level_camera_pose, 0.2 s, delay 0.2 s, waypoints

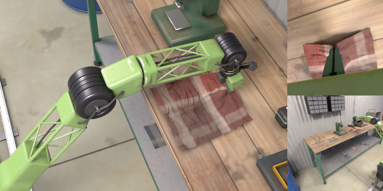R 322 1236 951, 19 98 8, 36 0 -93, 2. Base. Camera 2168, 0 80 60, 100 0 0
R581809488519598508536500407002 B500500500

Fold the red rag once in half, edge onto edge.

R575791486542589517536500407000
